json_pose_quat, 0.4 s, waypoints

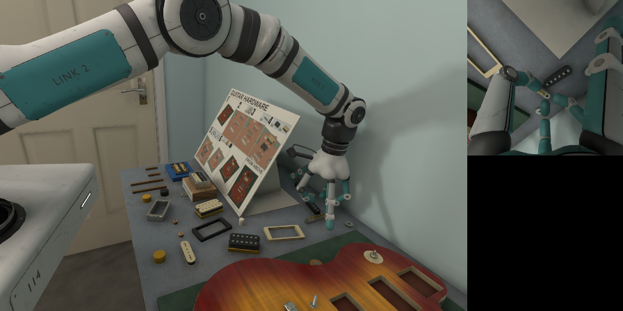R 695 251 42, -6 5 -100, 100 8 -5, 28, tips 0 -22 133, 111 -36 131, 13 18 133, -13 18 133, -111 -36 131. Camera 359 -325 428, 16 91 -39, 99 -15 4
{"arm": {"position": [0.695, 0.251, 0.042], "rotation": [0.037, -0.679, -0.734, 0.001], "gripper": 0.028, "thumb": [0.000, -0.022, 0.133], "index": [0.111, -0.036, 0.131], "middle": [0.013, 0.018, 0.133], "ring": [-0.013, 0.018, 0.133], "little": [-0.111, -0.036, 0.131]}}

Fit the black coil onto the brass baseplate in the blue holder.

{"arm": {"position": [0.695, 0.278, 0.040], "rotation": [0.031, -0.676, -0.737, 0.003], "index": [0.114, -0.037, 0.128], "ring": [-0.013, 0.017, 0.133], "little": [-0.113, -0.037, 0.129]}}
